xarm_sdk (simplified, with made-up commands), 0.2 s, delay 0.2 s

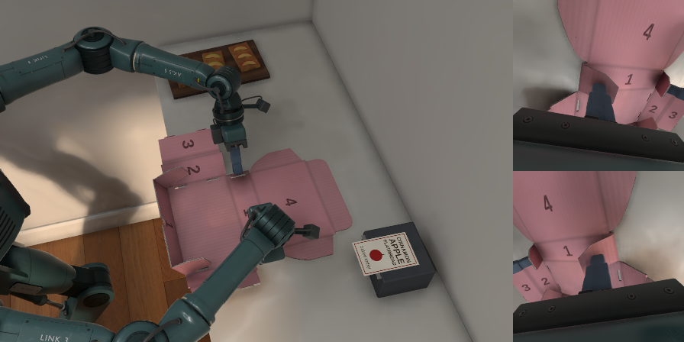R 589 -94 905, -1 42 -91, -1 -91 -42, 0. L 588 102 904, 0 -42 -91, -1 -91 42, 0. Base. Camera 438 -666 1932, 15 58 -80, 97 -26 -1
right.set_servo_cartesian([589.4, -94.5, 905.2, -155.5, 0.6, -0.3])
right.set_gripper_position(0)
left.set_servo_cartesian([588.4, 102.5, 904.5, 155.4, -0.3, -0.4])
left.set_gripper_position(0)
base.move(0.0, 0.0, 0.0)

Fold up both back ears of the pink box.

right.set_servo_cartesian([589.4, -73.9, 882.3, -164.0, 0.3, -0.3])
right.set_gripper_position(1)
left.set_servo_cartesian([588.2, 81.9, 881.1, 163.8, 0.0, -0.2])
base.move(-0.1, 0.0, 0.0)
